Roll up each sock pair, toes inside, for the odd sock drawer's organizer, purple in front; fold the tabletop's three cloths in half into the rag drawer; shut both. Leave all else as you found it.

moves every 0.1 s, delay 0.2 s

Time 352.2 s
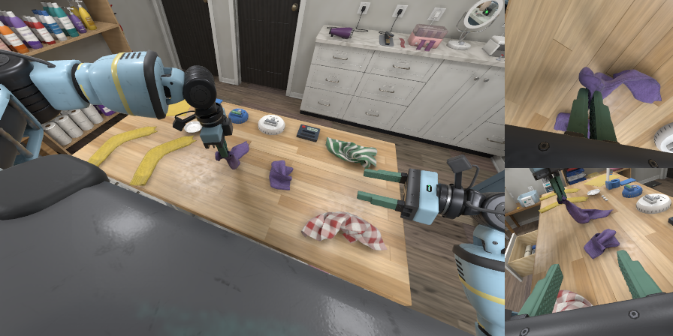C552 R568591310420534550553500585068e603610216 L479604344513599499504500600005e399538320 E522552

L492510495502510500500
L490513493503513500500
L488515493504515500500e490503494
L487516492504516501500
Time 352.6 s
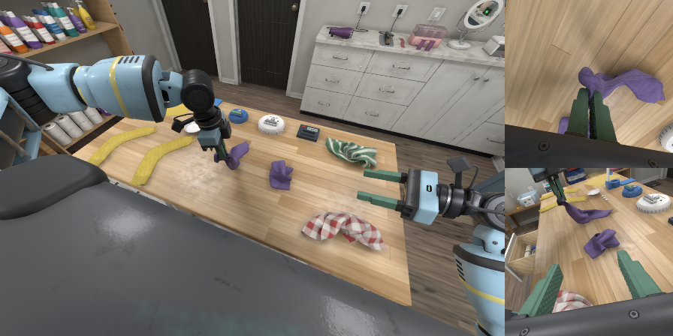C552 R568591310420534550553500585068e603610216 L477607342513599500514498599005e396540319 E522552

L487516492504516501500
L487516492504516501500
L486516492504516500500
L485515491504515500500
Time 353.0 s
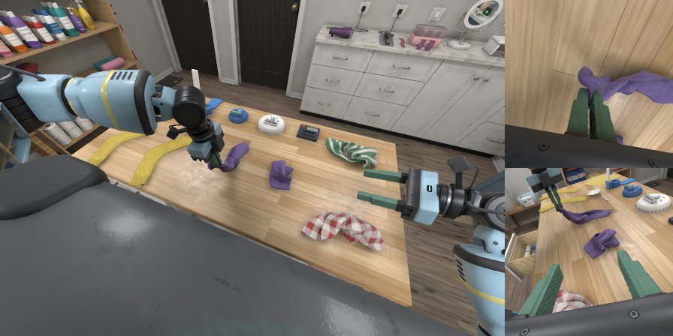C552 R568590310420534550553500585068e603610216 L471614339513599503537492593005e391541315 E522552

L484514491503514500500
L485513492503514500500
L485514492503515500500
L485514492503514500500
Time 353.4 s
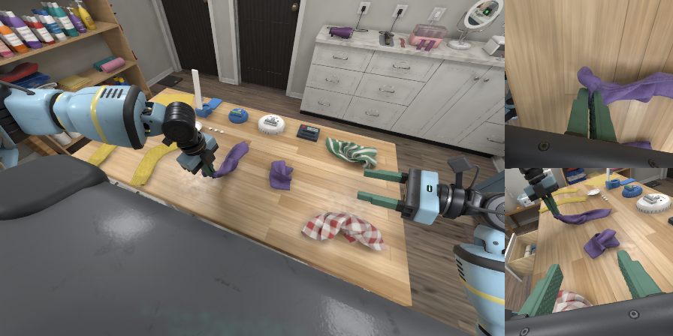C552 R568590310420534550553500585068e603610216 L465620335514599505557487582005e385544311 E522552

L485513492503513500500
L486511492502512500500
L489508495502510500500
L493506497502507501500
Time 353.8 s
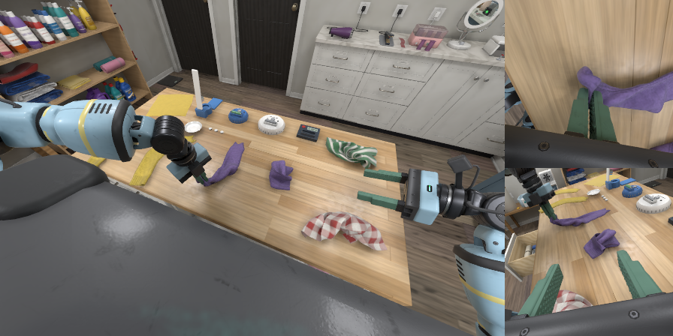C552 R568590310420534550553500585068e603610216 L459626332516599507571484569005e380546306 E522552

L497503498
hold
hold
hold
